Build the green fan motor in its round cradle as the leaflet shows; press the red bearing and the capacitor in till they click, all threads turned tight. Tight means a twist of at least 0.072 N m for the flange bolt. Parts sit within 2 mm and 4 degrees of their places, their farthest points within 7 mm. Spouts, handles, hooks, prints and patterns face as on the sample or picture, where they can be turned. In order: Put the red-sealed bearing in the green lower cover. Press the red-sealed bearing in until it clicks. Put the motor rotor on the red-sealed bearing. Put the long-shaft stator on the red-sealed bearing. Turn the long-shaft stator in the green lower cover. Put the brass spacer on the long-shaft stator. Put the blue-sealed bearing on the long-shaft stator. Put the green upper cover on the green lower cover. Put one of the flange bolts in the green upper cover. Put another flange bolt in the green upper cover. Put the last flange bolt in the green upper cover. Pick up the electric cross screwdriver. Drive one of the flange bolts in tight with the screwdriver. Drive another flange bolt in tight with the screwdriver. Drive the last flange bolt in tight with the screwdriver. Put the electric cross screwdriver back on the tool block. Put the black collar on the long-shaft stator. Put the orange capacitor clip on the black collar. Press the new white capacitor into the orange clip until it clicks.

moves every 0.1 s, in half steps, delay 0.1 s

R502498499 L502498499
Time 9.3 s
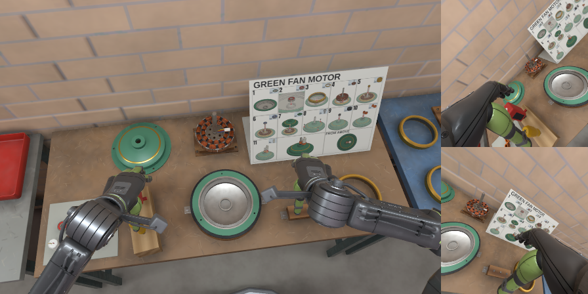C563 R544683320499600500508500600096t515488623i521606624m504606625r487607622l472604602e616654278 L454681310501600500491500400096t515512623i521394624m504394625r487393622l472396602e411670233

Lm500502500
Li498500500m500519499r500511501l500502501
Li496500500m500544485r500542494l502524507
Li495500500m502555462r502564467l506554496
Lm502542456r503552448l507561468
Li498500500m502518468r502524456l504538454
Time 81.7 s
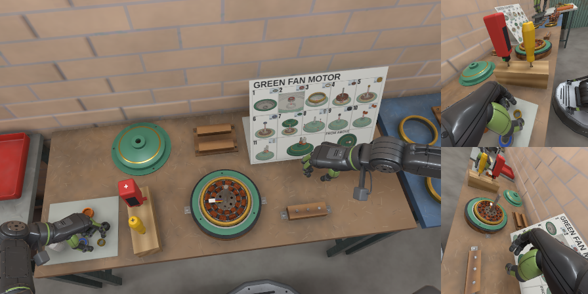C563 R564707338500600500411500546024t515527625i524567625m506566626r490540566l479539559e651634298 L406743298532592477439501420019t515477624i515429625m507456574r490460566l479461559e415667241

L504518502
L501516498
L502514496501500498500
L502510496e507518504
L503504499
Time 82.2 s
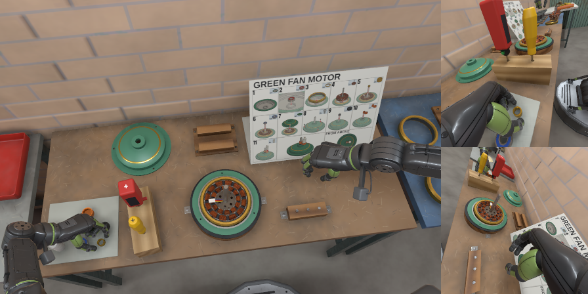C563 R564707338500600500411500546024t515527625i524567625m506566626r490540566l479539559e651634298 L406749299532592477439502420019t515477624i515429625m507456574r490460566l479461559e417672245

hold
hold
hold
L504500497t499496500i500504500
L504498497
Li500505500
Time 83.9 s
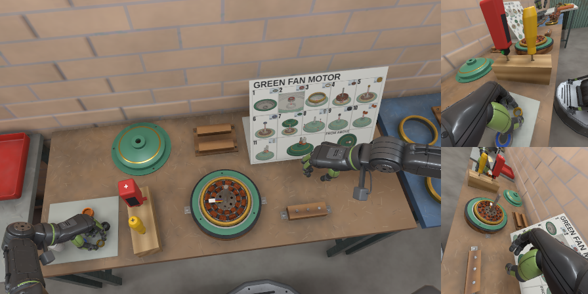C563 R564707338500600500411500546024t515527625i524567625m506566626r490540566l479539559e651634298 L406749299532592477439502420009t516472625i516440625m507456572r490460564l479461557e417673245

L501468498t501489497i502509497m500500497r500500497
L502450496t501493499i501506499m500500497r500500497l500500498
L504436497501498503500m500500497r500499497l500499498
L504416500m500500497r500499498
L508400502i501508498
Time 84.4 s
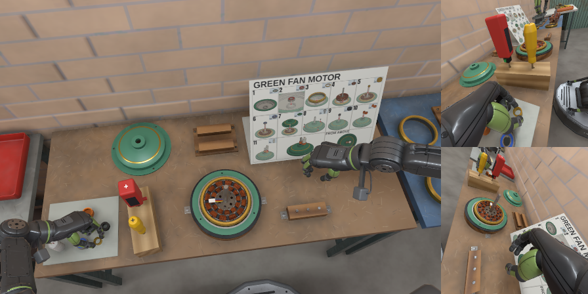C563 R564707338500600500411500546024t515527625i524567625m506566626r490540566l479539559e651634298 L406740300532592478440502420009t515471625i516439626m507456568r490460560l479460554e415667239

L514392503500498500500r500498499
L522392505
L532394508500498500500
L543400513499498502500
L555408520
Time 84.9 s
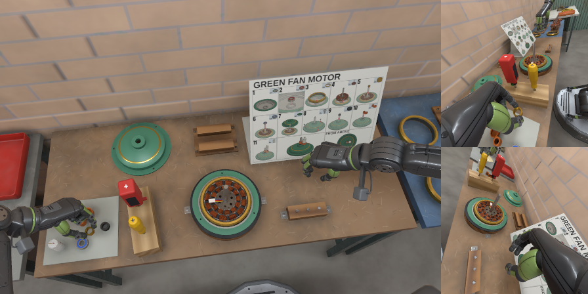C563 R564707338500600500411500546024t515527625i524567625m506566626r490540566l479539559e651634298 L411712301533592479441502419009t515472625i516439626m507456566r490458558l479459553e412657229

L568420525500498500500
L582436529500496500500
L590450531t502492498i501507498r500500501
L595464534500498500500
L599478536e500498527
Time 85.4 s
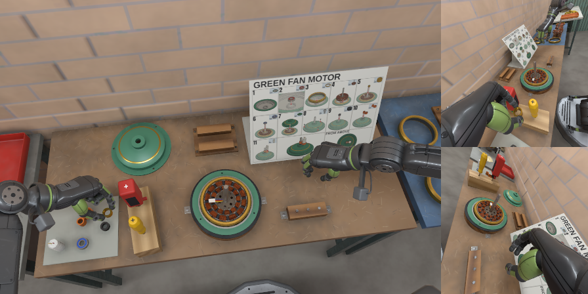C563 R564707338500600500411500546024t515527625i524567625m506566626r490540566l479539559e651634298 L430693309533592479443501418009t515472625i516439626m507456566r490458558l479459553e412654229

L602488538501498498500
L602496538501496498500
L603504536i501508497
L600508537502498501500t501493498
L600510537502498501500i501507498
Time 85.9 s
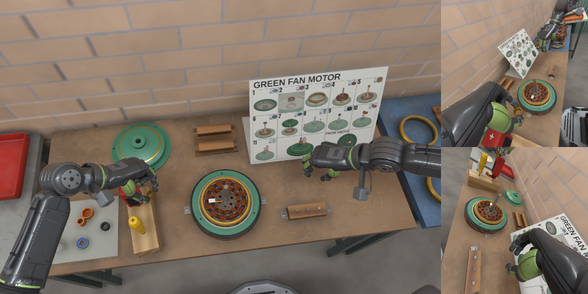C563 R564707338500600500411500546024t515527625i524567625m506566626r490540566l479539559e651634298 L457691320534592479444502417009t516471625i516439626m507456566r490458559l479459553e413655238

L600514537t501492498i501507498r500500499e516506560
L600518537502496501500i501506498
L597522535i501508498
L588526530501498498500t500491498i501509497
L573528525501498498500t500489498i501510497m500499499r499499499l500500499
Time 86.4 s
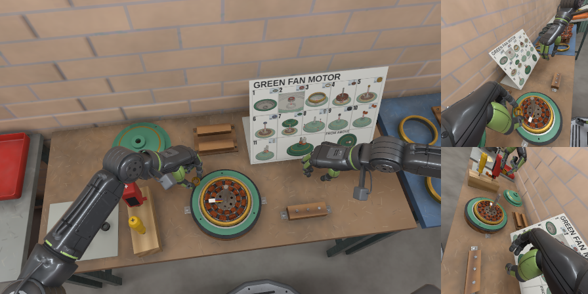C563 R564707338500600500411500546024t515527625i524567625m506566626r490540566l479539559e651634298 L484696330533592480446501416009t516472625i516439625m507456566r490458558l479459553e418658255

L548528516t501488497i502511496m500499498r499499498l500499499
L526526507t501489497i502510497l500499498
L509520500t501491498i501509498m500500498
L501514498t501493498i501507498m499500500l501500500
Lm500500501r500501501l500501501
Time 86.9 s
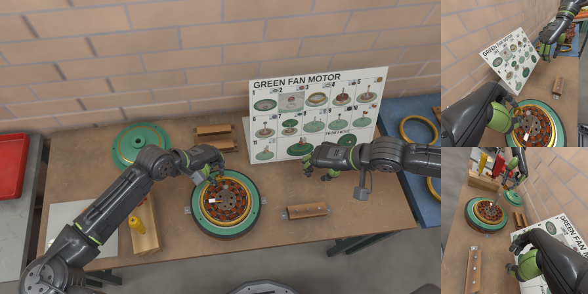C563 R565707338500600500411500546024t515527625i524567625m506566626r490540566l479539559e651634298 L496704335534592480446501416009t516471625i516439626m507455564r490457557l478458551e422662263

L501500498m500500502l500501502
L501498498r500501502
hold
L501498498
hold
L499498497
hold
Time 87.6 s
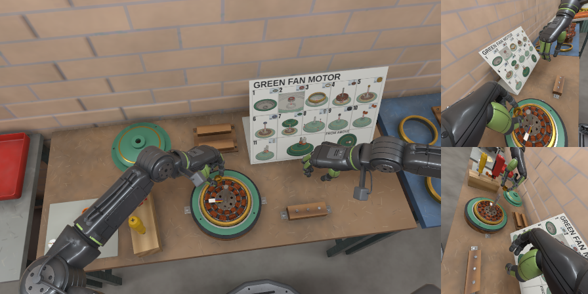C563 R565707338500600500411500546024t515527625i524567625m506566626r490540566l479539559e651634298 L496705335534592480446502416010t516472624i516439625m507455565r490458559l478459553e422662263

hold
hold
L515506490501500498500
L529512484501500494500e500502500
L527516483
L517516489502498496500
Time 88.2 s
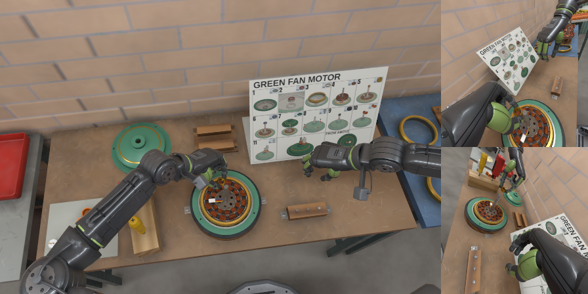C563 R564707338500600500411500546024t515527625i524567625m506566626r490540566l479539559e651634298 L499706333536591480446503416010t516472624i516439625m507455565r490458559l478459553e422662263

L510518494
L504518497
L501518498
L501524498t500493499m500501501
L504534497
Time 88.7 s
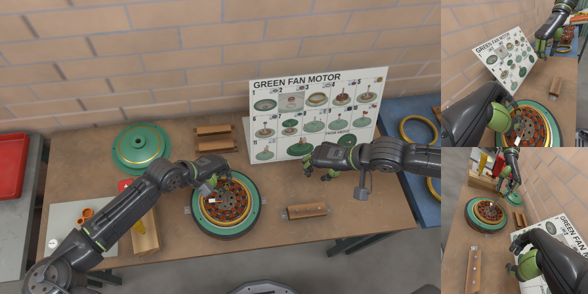C563 R564707338500600500411500546024t515527625i524567625m506566626r490540566l479539559e651634298 L501712332537591481447504415010t516472624i516439625m507455565r490458559l478459553e422664263

L504546497
L503552499
L503554499
L503554499
L504552497
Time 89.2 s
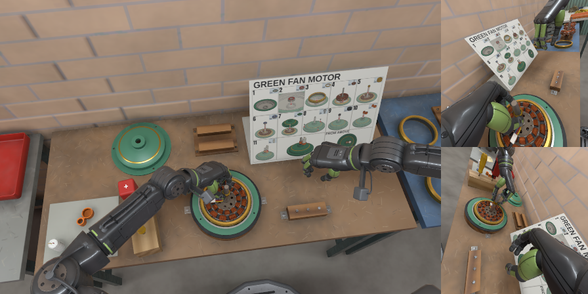C563 R564707338500600500411500546024t515527625i524567625m506566626r490540566l479539559e651634298 L501724332537591481447504415010t516473625i516440625m507456566r490458559l478459553e424670263

L504542497501502498500
L503530499t501490497i501507498l501500500
L503520499500500500500t501488497i501508497m500499499r500499499l501500499
L503514499t501487497i501509497m500499498r500499498
L503506499t501486497i502511497l500499498
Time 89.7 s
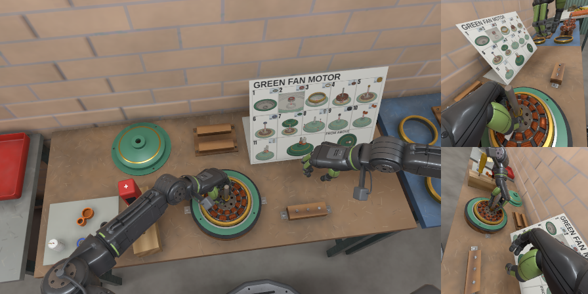C563 R564707338500600500411500546024t515527625i524567625m506566626r490540566l479539559e651634298 L501735332537591481447504416009t516472625i516440625m507456566r490458559l478459553e426675263

Lt501484496i502512496m500500498r500499498
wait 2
Lt501492498i501506498
Lt500499500i501500500m500500501r500500501
Lt500502500i500498500
Lt500504500i500496500
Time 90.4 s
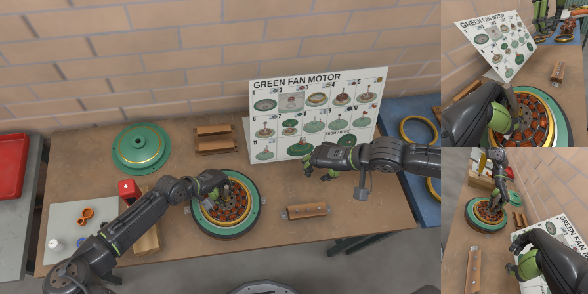C563 R564707338500600500411500546024t515527625i524567625m506566626r490540566l479539559e651634298 L501736332537591481447504416010t516473625i516440625m507455563r490457556l478458551e426676263

Lt500509499i499487500m500500502r500501502l500501501
Lt500514499i499484500m500502504l501503503
Lt499508499m499501507r500503504l500501504
Lt500502500m499501507r500501503l500501503
Lt500498500m500499506l500500502
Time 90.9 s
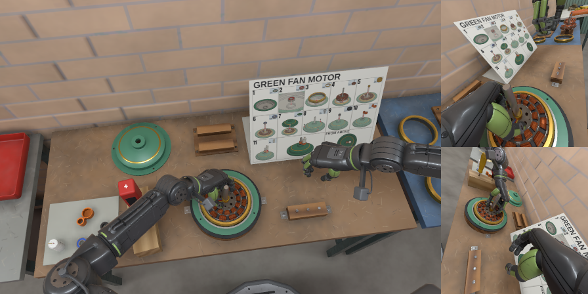C563 R565707338500600500411500546024t515527625i524567625m506566626r490540566l479539559e651634298 L502736332537591481447504416030t515486624i515425625m507457568r490459559l478460554e426676264

Lr500500502l500500503
Lr500500502
Lr500500502l500500503
Lr500500502l501500502
Lr500500502
L495492502r500500502
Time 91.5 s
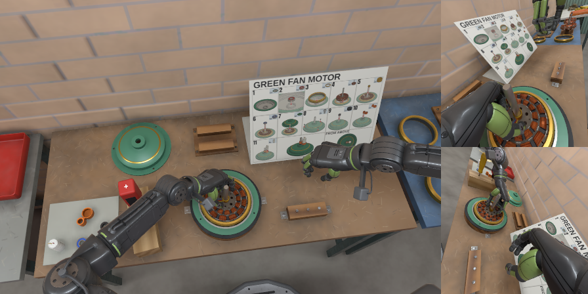C563 R565707338500600500411500546024t515527625i524567625m506566626r490540566l479539559e651634298 L501736332537591481447504416030t515484624i515423625m507456574r490459564l478460558e426676263

L485482508l500501501
L471470516e495482502
L462462521
L451454529500498500500
L439448536l501500500
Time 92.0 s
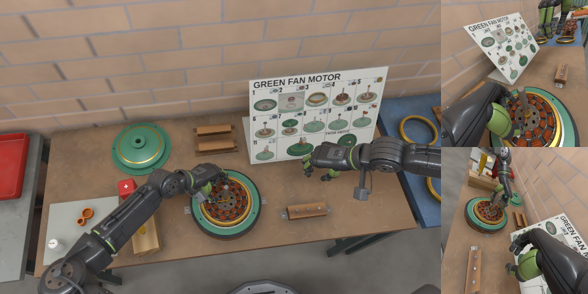C563 R565707338500600500411500546024t515527625i524567625m506566626r490540566l479539559e651634298 L496731335537591481447504415030t515484624i515423625m507456574r490459565l478461560e425673263

L429442540499496502500
L425442540
L421444540500496500500
L417448538
L413452536499498502500
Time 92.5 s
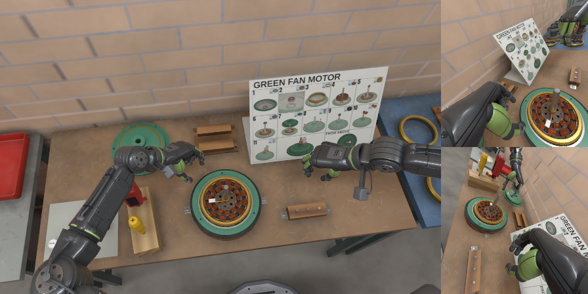C563 R564707338500600500411500546024t515527625i524567625m506566626r490540566l479539559e651634298 L477717346538591482450504414030t515484624i515423625m507456574r490459566l479461560e424668264

L410458534499496502500e510480523
L407464530e513480527
L402472523499496502500e515482528
L401480512
L397486503499496502500
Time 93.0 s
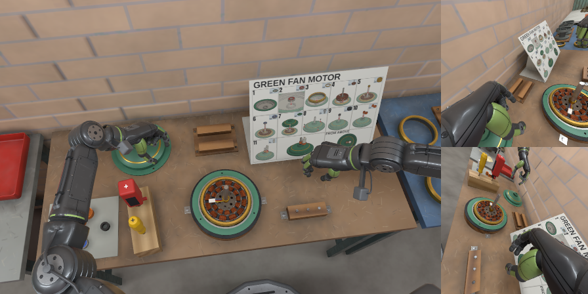C563 R564707338500600500411500547024t515527625i524567625m506566626r490540566l479539559e651634298 L451706355538591483452503412030t515484624i515423625m507456574r490459566l479461560e426663269

L397496489
L400504475500496500500
L408512461
L415518447499496502500
L423520432
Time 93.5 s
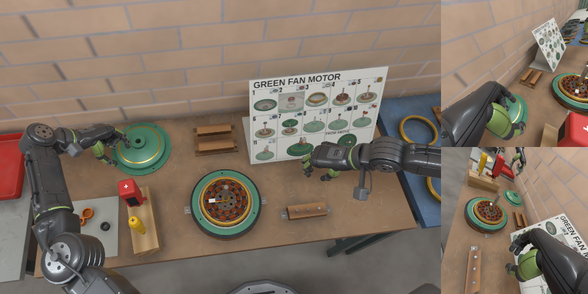C563 R564707338500600500411500546024t515527625i524567625m506566626r490540566l479539559e651634298 L423706351538591484455503411030t515484624i515423625m507456574r490459566l479461560e430661275

L430524423499496502500
L437526417
L446526413502496501500e459512427
L454526411e459506418
L461528407499496502500
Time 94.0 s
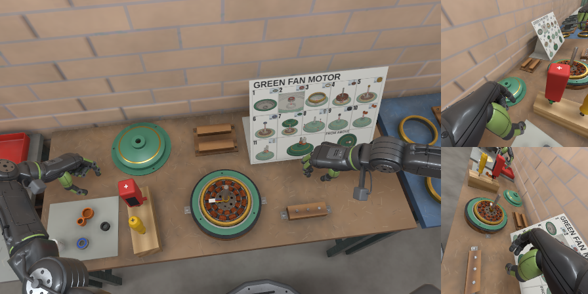C563 R564707338500600500411500546024t515527625i524567625m506566626r490540566l479539559e651633298 L405714331537592486458503409030t515484624i515423625m507456574r490459566l479461560e421664261

L466530405
L468528402500496500500
L473528409
L481528420500498500500
L489528440500498500500
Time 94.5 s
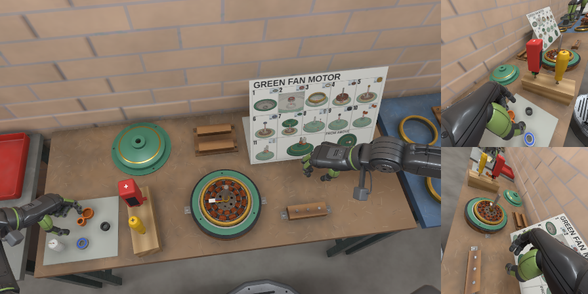C563 R564707338500600500411500546024t515527625i524567625m506566626r490540566l479539559e651634298 L394722305537592486461502408030t515484624i515423625m507456574r490459566l479461560e414664238

L495526461
L499522481
L501518494
L503510499
hold
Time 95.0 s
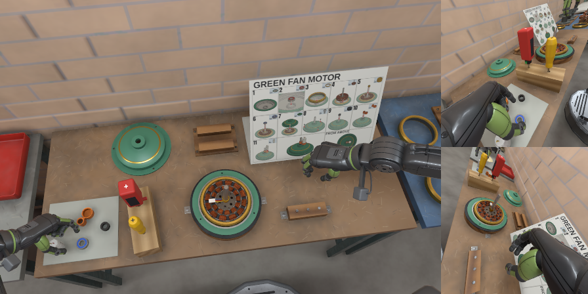C563 R564707338500600500411500547024t515527625i524567625m506566626r490540566l479539559e651634298 L392729296537592487462502408030t515484624i515423625m507456574r490459566l479461560e413665233

L504498497
hold
hold
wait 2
L503496499
hold
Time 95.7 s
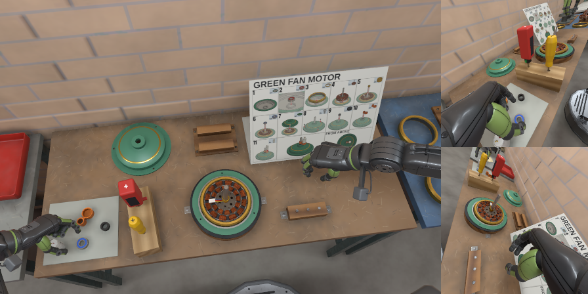C563 R564707338500600500411500546024t515527625i524567625m506566626r490540566l479539559e651634298 L393730296537592487462502408030t515484624i515423625m507456574r490459566l479461560e413665233

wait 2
L502514501
L501532503
L500552504
L499560506500498500500
L502552505
